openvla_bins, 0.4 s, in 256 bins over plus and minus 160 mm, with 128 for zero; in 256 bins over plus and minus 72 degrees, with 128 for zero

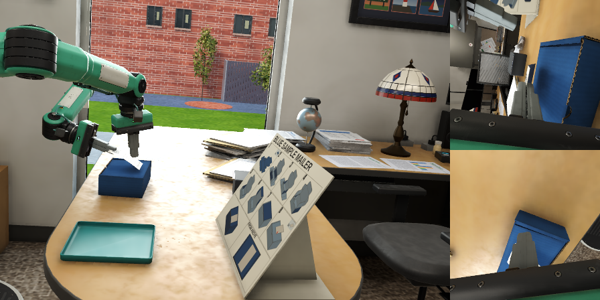R -271 8 1445, -2 92 39, -85 19 -49, 0. L -362 -1 1553, 93 37 -9, -34 92 21, 0. Base. Camera 502, 9 -97 -22

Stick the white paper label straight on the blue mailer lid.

126 132 156 128 128 128 0 125 144 129 128 128 128 0 128 128 128
